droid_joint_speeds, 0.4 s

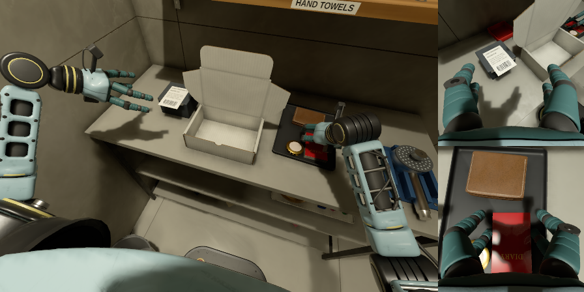R joints 26 21 -23 105 15 -89 118, 582 -201 30, 58 -2 -82, -3 -100 0, 80, tips 19 -48 131, 19 48 131, -19 41 132, -19 -40 132. L joints -3 47 35 116 87 -83 60, 473 368 180, 65 -50 -57, -61 -79 0, 112, tips 19 66 131, 19 -66 131, -19 -66 131, -19 66 131. Torso joints 594. Base. Head 16 54. Camera 123 21 505, 56 16 -81, 27 -96 0

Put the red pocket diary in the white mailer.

[0.40, 0.57, -0.60, 0.03, 0.50, 0.16, 0.55, 0.28, 0.000, 0.000, 0.000, 0.000, 0.000, 0.000, 0.000, 0.000, 0.000, 0.000, 0.000, 0.000, 0.00, 0.00, 0.00, 0.00, 0.00, 0.00, 0.00, 0.00, 0.000, 0.000, 0.000, 0.000, 0.000, 0.000, 0.000, 0.000, 0.000, 0.000, 0.000, 0.000, 0.001, 0.000, 0.000, 0.000, 0.00, 0.00]
